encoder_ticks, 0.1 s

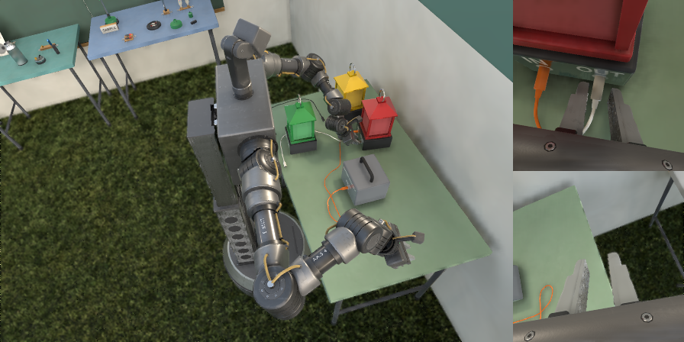R joints 43 95 -28 126 -68 -8 -57, 456 -521 407, 62 2 -79, 0 -100 -2, 23. L joints 58 30 -95 97 -51 -64 -47, 546 208 57, 58 12 -81, -3 -98 -17, 23. Torso joints 871. Base. Camera 106 -873 1374, -5 60 -80, 99 -9 -13
2538,3124,1732,3477,1276,1954,1402,23,2705,2391,962,3156,1470,1319,1515,23,871,0,0,2048

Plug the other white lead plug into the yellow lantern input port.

2538,3124,1732,3477,1276,1953,1402,23,2692,2395,1031,3225,1314,1292,1611,49,871,0,0,2048
